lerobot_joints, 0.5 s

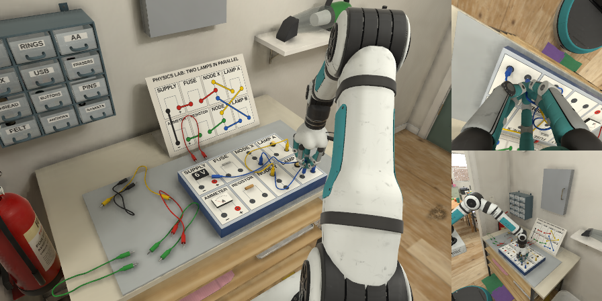R joints 41 44 91 0 45 -107, 508 -385 112, 0 0 -100, 40 92 0, 1, tips 0 -9 147, 8 -3 146, 5 6 147, -5 7 147, -8 -4 147. Torso joints 729. Base. Camera -35 255 811, 66 -41 -63, -52 -85 1
{"j1.pos": 40.8, "j2.pos": 44.1, "j3.pos": 90.5, "j4.pos": 0.2, "j5.pos": 45.3, "j6.pos": -107.4, "grip.pos": 1, "thumb_x.pos": 0.0, "thumb_y.pos": -8.8, "thumb_z.pos": 147.0, "index_x.pos": 7.8, "index_y.pos": -3.3, "index_z.pos": 146.1, "middle_x.pos": 5.5, "middle_y.pos": 5.9, "middle_z.pos": 146.5, "ring_x.pos": -5.3, "ring_y.pos": 6.7, "ring_z.pos": 146.8, "little_x.pos": -8.0, "little_y.pos": -3.8, "little_z.pos": 147.2, "t1.pos": 728.5, "forward.pos": 0.0, "left.pos": 0.0, "turn_left.pos": 0.0}

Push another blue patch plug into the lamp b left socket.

{"j1.pos": 40.7, "j2.pos": 44.5, "j3.pos": 90.5, "j4.pos": 0.2, "j5.pos": 44.9, "j6.pos": -107.3, "grip.pos": 0, "thumb_x.pos": 0.0, "thumb_y.pos": 2.0, "thumb_z.pos": 140.5, "index_x.pos": -3.8, "index_y.pos": 0.6, "index_z.pos": 139.1, "middle_x.pos": -4.3, "middle_y.pos": -5.7, "middle_z.pos": 136.8, "ring_x.pos": 4.6, "ring_y.pos": -6.2, "ring_z.pos": 136.1, "little_x.pos": 6.7, "little_y.pos": 0.4, "little_z.pos": 138.2, "t1.pos": 728.6, "forward.pos": -0.1, "left.pos": -0.1, "turn_left.pos": 0.0}
